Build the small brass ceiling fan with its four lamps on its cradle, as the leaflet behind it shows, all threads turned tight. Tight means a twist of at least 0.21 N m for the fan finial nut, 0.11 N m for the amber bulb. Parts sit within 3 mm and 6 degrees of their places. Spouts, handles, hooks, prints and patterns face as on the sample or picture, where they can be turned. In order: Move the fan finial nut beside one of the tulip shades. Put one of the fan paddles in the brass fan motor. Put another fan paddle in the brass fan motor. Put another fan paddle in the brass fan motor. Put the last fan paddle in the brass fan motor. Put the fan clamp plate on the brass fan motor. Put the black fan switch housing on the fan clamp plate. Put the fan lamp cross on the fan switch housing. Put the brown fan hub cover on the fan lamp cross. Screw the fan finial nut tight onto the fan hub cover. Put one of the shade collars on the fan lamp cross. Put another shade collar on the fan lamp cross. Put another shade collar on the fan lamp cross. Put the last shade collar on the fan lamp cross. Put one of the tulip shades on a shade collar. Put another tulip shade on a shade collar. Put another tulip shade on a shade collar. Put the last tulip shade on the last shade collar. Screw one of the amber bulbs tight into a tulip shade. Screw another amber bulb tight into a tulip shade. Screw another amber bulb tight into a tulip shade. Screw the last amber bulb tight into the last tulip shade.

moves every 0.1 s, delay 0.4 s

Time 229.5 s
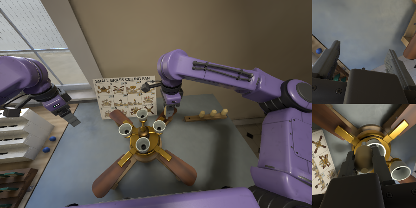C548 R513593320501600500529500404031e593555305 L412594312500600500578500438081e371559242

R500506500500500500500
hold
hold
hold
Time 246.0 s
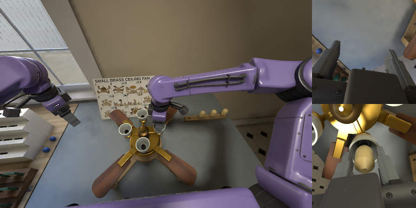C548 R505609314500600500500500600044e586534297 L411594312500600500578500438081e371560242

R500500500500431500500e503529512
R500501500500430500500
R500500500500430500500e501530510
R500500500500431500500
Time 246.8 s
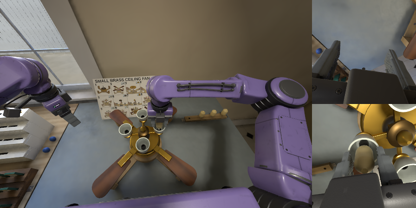C548 R505609314500600500401500486044e589554307 L411594312500600500578500438081e371559242

R500500499500465500480
R500500500500483500500
R500500500500493500500
hold
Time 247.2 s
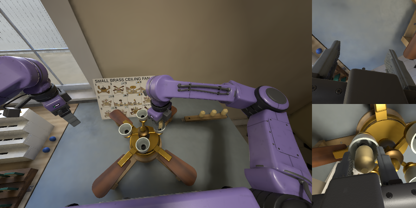C548 R505609314500600500443500418044e588564309 L411594312500600500578500438081e371560242

hold
R500500500500500500492
hold
hold
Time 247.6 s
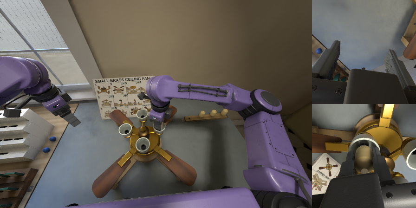C548 R505609314500600500463500407031e588568310 L411594312500600500578500438081e371560242

R500501500500524500500
R500501500500547500500e504481496
R500501500500565500500
R500501500500567500500e502475494
R500501500500568500500
R500501500500568500500e500475493
R500501500500568500500
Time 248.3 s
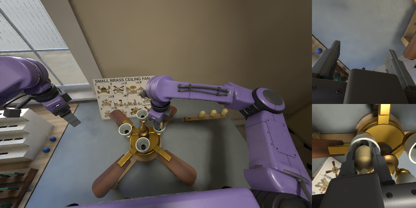C548 R505609314500600500443500418031e588565309 L411594312500600500578500438081e371560242

R500501500500568500500e498474491
R500501500500568500500
R500501500500568500500e496474489
R501501500500568500500
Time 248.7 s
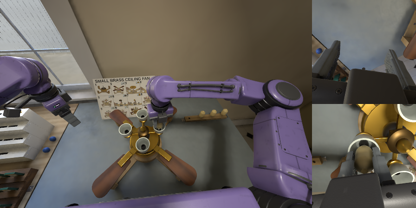C548 R505609314500600500401500487031e589556307 L411594312500600500578500438081e371560242

R501501500500568499500e494474488
R501501500500568499500
R501501500500568500500e491473486
R501501500500568500500
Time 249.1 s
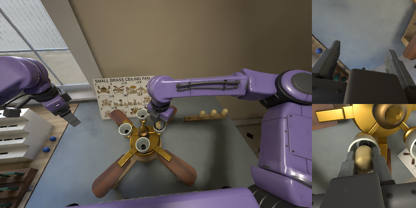C548 R505609314500600500424500564031e588546303 L411594312500600500578500438081e371559242

R501501499500568500500e488473484
R501501499499568500500
R501501499499568500500
R500501499499568500500e481473479
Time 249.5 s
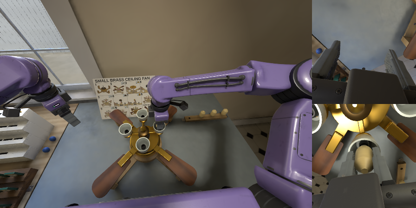C548 R505609314500600500496500600031e586536299 L412594312500600500578500438081e371559242

R500501499500568499500
R500501499500568499500e478476477
R500501499500568499500
R500501499500568500500
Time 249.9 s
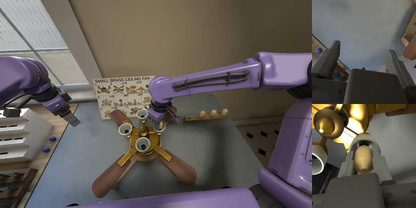C548 R505609314499600500571500570031e582526292 L412594312500600500578500438081e371559242

R500501499500566500500e473479474
R500501499500557500500
R500501499500547499500
R500501499500539500500
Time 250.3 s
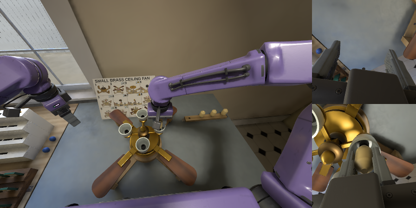C548 R505609314500600500600500504031e574517284 L411594312500600500578500438081e371559242

R500501499500537500500e482493485
R500501499500536500500
R500501499500535499500
R500500499500528500500
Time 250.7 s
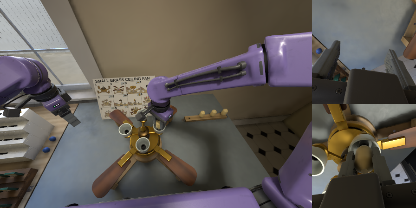C548 R505609314500600500571500429031e566511275 L411594312500600500578500438081e371559242

R500500500500491500500
hold
hold
hold
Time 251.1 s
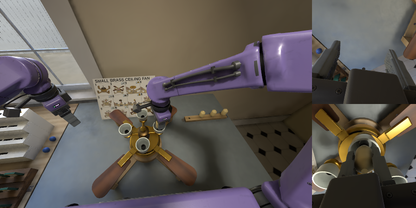C548 R505609314500600500533500406031e560508269 L411594312500600500578500438081e371559242

R501500500500499500500
R501500500500501500500
R501500500500507500500e499500499
R501500500500512499500
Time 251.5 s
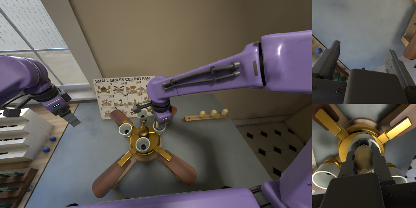C548 R505609314499600500539500408031e560508270 L411594312500600500578500438081e371559242

R501500500500516499500
R501500500500517499500
R501500500500517500500
R501500500500515500500
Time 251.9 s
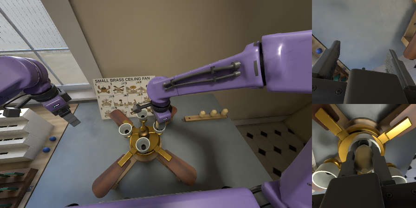C548 R505609314499600500538500407031e560508270 L412594312500600500578500438081e371559242

R500500500500510500500
hold
hold
R500500500500501500522
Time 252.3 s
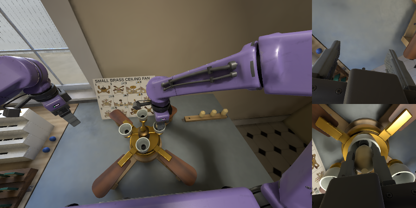C548 R505609314500600500520500402031e558508267 L412594312500600500578500438081e371559242

hold
hold
hold
hold
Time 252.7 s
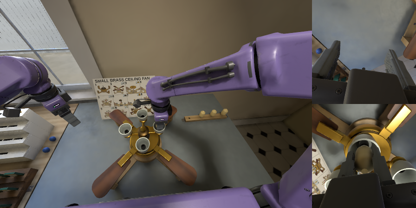C548 R505609314500600500512500401031e556507266 L411594312500600500578500438081e371559242

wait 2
R500494500
R500487500
R501474500500499500500e512496492
R503464501500497500500
R513463505500489500500
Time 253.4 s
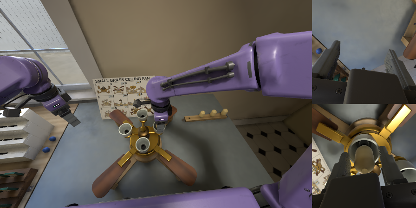C548 R505609314500600500511500401053e556507266 L411594312500600500578500438081e371559242

R526472511500478500500e539502504
R542490517500464500500e563515525
R554506523500454500500e576527536
R562518527500448500500e576536534
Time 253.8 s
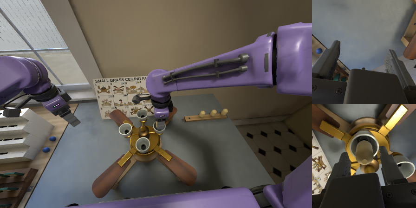C548 R506602314500600500512500401053e560506264 L412594312500600500578500438081e371559242

R564524528500446499500e567539526
R563526527500446499500e560542518
R562525526500446499500e556545512
R562526526500445499500e552548507
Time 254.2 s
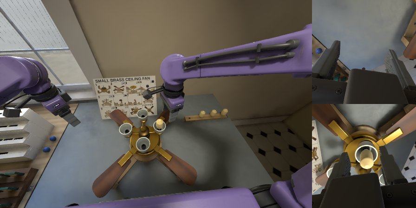C548 R518595320500600500547500412053e579510270 L412594312500600501578500438081e371560242

R563526527501445499500e547549503
R563526528501445499500e541548499
R563525527501446499500e533542496
R563525527500445499500
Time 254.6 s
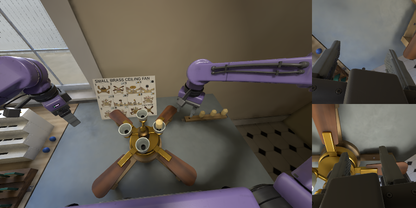C548 R540604329499600500591501459053e601525278 L411594312500600500578500438081e371560242

R563525526500445499500
R562526527500445499500
R563526527501445499500
R563526528501445499500
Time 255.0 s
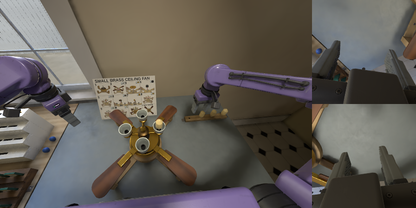C548 R561613339499600500597501525053e616542278 L411594312500600500578500438081e370559241

R563525528501445499500e506525503
R562525527500445499500
R562525527500445499500
R561524527501446500500
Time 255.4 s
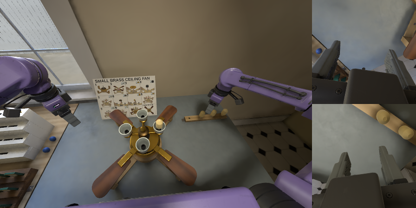C548 R581621348499600500567501574053e623554276 L411594312500600500578500438081e371560242

R559523527501448500500
R548519522501457500500
R535514517501468499500
R519507511502482499500
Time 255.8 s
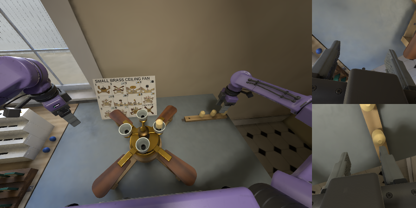C548 R605631358500600499498501600053e624561279 L411594312500600500578500438081e371560242

hold
R501499503501498500500
R499499501
hold
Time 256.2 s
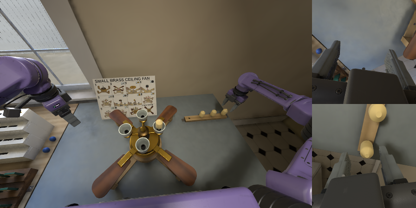C548 R623638366500600499447501585053e621566285 L411594312500600500578500438081e370560241

hold
R500503501
R501506502
R502514503
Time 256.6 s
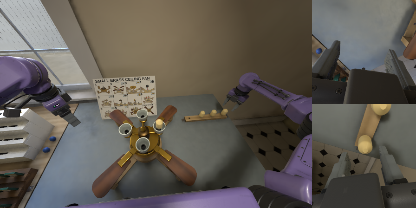C548 R626639368500600500441500581053e620566286 L411594312500600500578500438081e371560242

R503520503500499500500
R502527503
R501530502
R500528501e497514505
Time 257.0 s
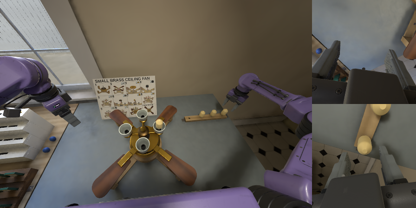C548 R626640368500600500441500581053e620566286 L411594312500600500578500438081e371559242

R500523500
R500516500
R500510499
R500505500
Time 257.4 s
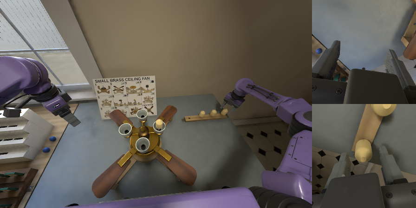C548 R626650369500600500440500580053e618569289 L411594312500600500578500438081e371559242

R500502499500500500460
R500501500500500500460
R500500500500500500460
R500500500500500500490
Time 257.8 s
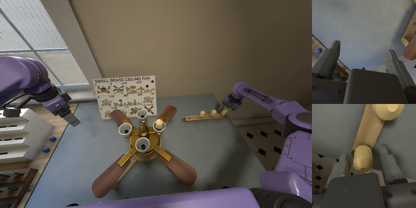C548 R626655369500600500440500580053e617573290 L411594312500600500578500438081e371559242

R500499500500500500490
R500497500500500500490
R500493500
R500485500
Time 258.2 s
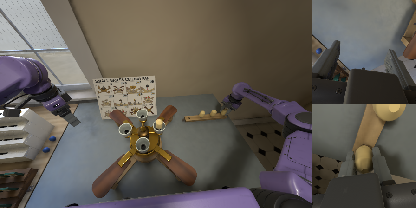C548 R626655369500600500440500580031e617573290 L411594312500600500578500438081e371559242

R499475500501499500500
R492463498501495500500
R482454496500489500500
R469449492500481500500
R458448490499474500500
